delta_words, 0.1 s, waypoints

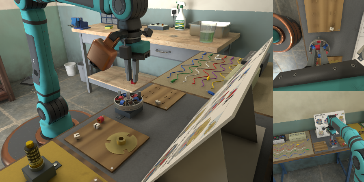R -21 256 605, 0 100 0, 88 0 -48, 13. Camera 371, -1 45 89, 100 3 0

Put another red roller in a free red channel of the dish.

R left 5 down 15 near 10 cw 6 close 4
